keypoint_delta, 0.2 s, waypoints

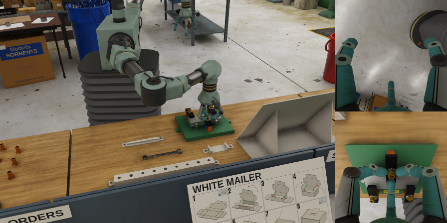R 160 717 1113, -1 100 0, -96 -1 27, 21, tips 0 -18 132, 16 9 133, -16 9 132. L 105 553 1958, 0 100 0, -1 0 -100, 142, tips 0 82 147, 71 -41 147, -71 -41 147. Base. Camera 788, -2 52 86, 100 3 0

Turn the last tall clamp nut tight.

R500499501503501524495500473t500500500i500500500m500501500 L500500500 B500500500
